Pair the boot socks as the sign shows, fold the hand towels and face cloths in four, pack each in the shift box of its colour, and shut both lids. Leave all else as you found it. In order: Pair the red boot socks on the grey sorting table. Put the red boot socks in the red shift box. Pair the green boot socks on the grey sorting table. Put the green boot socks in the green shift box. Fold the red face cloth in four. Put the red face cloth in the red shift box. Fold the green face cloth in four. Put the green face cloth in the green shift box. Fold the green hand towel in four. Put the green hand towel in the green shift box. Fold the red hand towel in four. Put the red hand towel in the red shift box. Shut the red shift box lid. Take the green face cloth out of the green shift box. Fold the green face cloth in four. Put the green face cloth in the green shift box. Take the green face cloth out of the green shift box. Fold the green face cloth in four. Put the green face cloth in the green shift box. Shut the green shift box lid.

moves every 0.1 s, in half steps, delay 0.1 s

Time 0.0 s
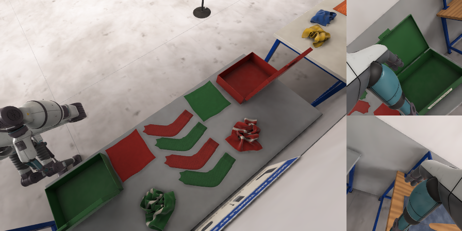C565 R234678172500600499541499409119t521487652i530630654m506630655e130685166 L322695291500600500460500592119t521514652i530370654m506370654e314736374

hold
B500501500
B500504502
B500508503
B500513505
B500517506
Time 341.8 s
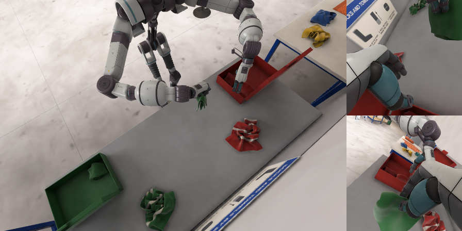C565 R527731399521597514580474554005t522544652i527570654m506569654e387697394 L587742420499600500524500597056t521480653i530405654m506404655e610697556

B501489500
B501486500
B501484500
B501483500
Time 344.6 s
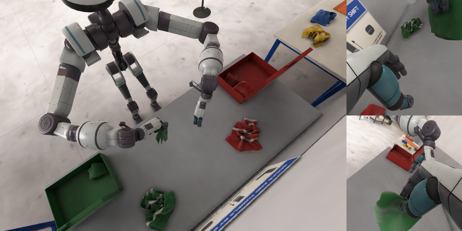C565 R457731338521597515580474554005t522544652i527570654m506569654e317697332 L517742358499600500523500597056t521480653i530405654m506404655e539697495

B503460500
B503461500
B503462500
B503463500
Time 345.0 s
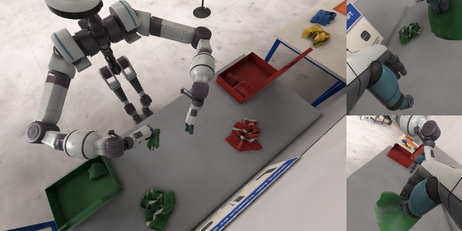C565 R444731326521597515580474554005t522544652i527570654m506569654e304697321 L504742347499600500523500597056t521480653i530405654m506404655e526697483

B503464501
B503465500
B503466500
B503467500
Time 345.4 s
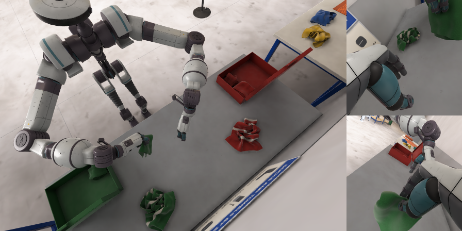C565 R432731315521597515580474555005t522544652i527570654m506569654e293697311 L492742336499600500523500597056t521480653i530405654m506404655e515697473

B502469500
B502470500
B502472500
B502474501
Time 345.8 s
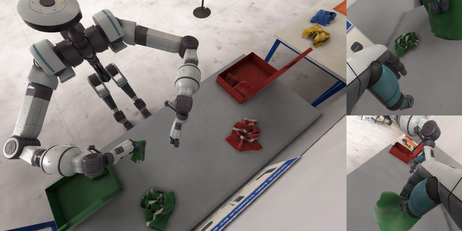C565 R423731308521597515580474555005t522544652i527570654m506569654e283697302 L483742328499600500523500597056t521480653i530405654m506404655e505697465

B502476500
B502477500
B502479500
B501481500
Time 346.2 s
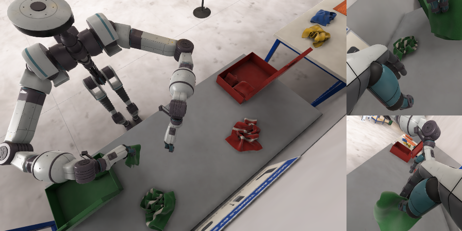C565 R416731301521597515580474555005t522544652i527570654m506569654e276697296 L476742322499600500523500597056t521480653i530405654m506404655e498697458

B501483500
B501486500
B501488500
B501490500
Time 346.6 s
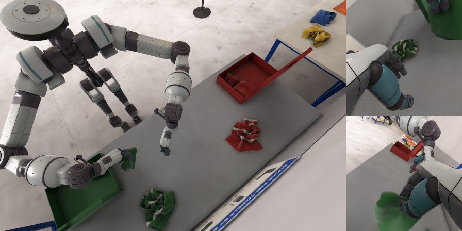C565 R411731297521597515580474555005t522544652i527570654m506569654e271697291 L471742318499600500523500597056t521480653i530405654m506404655e493697454

B501492500
B500494500
hold
B500499500
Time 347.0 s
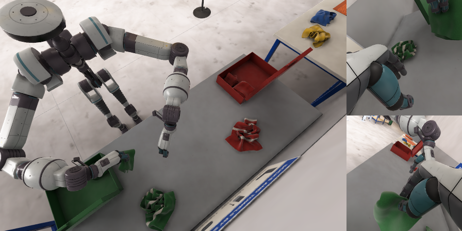C565 R409731295521597515580474555005t522544652i527570654m506569654e269697290 L469742316499600500523500597056t521480653i530405654m506404655e491697452

hold
hold
hold
hold
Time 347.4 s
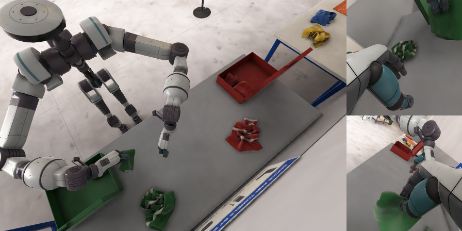C565 R409731295521597515580474555005t522544652i527570654m506569654e269697290 L469742316499600500523500597056t521480653i530405654m506404655e491697452

hold
hold
hold
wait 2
R489498492
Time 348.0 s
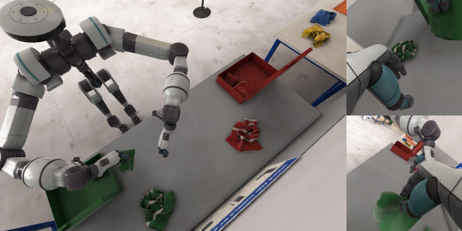C565 R409731295521597515580474555005t522544652i527570654m506569654e269697290 L469742316499600500523500597056t521480653i530405654m506404655e491697452

R478496483
R465496475
R456496470500498500500
R452496465
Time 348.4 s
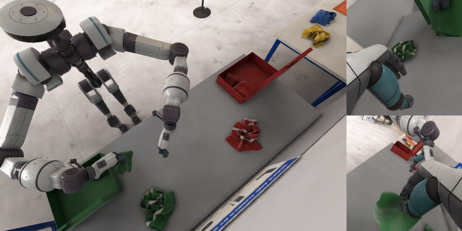C565 R402730290521597515579474555005t522544652i527570654m506569654e264697291 L469742316499600500523500597056t521480653i530405654m506404655e491697452

R454496466e467490506
R454498466e469488506
R454498466e471492506
R454500466500498500500e473494507
